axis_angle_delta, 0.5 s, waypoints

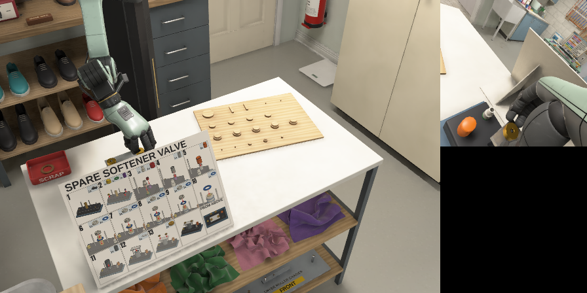R 608 340 154, 1 -1 -100, 43 90 -1, 34, tips 20 30 149, 31 83 150, 8 83 150, -14 48 79. Base. Camera 1536 791 1042, -73 -16 -66, -20 98 -1

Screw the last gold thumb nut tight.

position: 0.1 -0.1 0.1; rotation: 0.00 0.02 1.00 41.4; gripper: 1.8; thumb: 0.0 0.9 0.0; index: 0.0 -0.9 0.0; middle: 0.0 -1.0 0.0; ring: 0.0 0.0 0.0
base: 0.0 0.0 0.0
